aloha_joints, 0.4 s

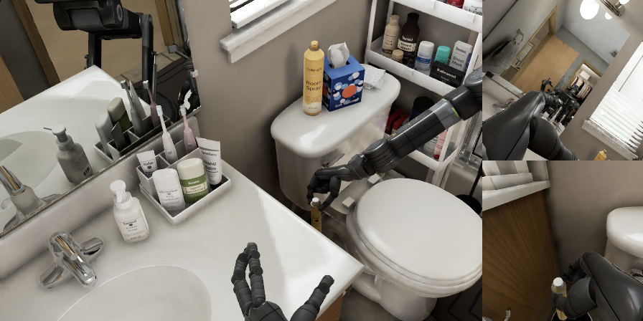R joints -20 69 -8 107 8 -21 118, 431 -414 663, 41 50 -76, 75 -66 -4, 12, tips 18 27 124, 15 64 125, 7 45 63, -10 43 56, -22 41 51. L joints 51 18 -7 103 -88 60 -142, 521 60 1119, -22 -97 -7, -91 23 -34, 96, tips 15 12 123, 21 -106 124, 4 -106 125, -13 -107 122, -28 -104 102. Torso joints 196. Camera 528 419 1720, 8 -69 -72, -100 -3 -8
[0.894, 0.316, -0.117, 1.798, -1.529, 1.041, -2.476, 1.00, 0.015, 0.012, 0.123, 0.021, -0.106, 0.124, 0.004, -0.106, 0.125, -0.013, -0.107, 0.122, -0.028, -0.104, 0.102, -0.344, 1.209, -0.133, 1.868, 0.140, -0.370, 2.061, 0.13, 0.018, 0.027, 0.124, 0.015, 0.064, 0.125, 0.007, 0.045, 0.063, -0.010, 0.043, 0.056, -0.022, 0.041, 0.051, 0.196]

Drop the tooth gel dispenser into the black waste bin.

[0.894, 0.316, -0.116, 1.797, -1.528, 1.040, -2.477, 1.00, 0.015, 0.012, 0.123, 0.021, -0.106, 0.124, 0.004, -0.106, 0.125, -0.013, -0.107, 0.122, -0.028, -0.104, 0.102, -0.182, 0.948, -0.292, 1.572, 0.040, -0.201, 1.915, 0.00, 0.018, 0.048, 0.118, 0.018, 0.044, 0.118, 0.007, 0.045, 0.063, -0.010, 0.043, 0.056, -0.021, 0.041, 0.052, 0.196]
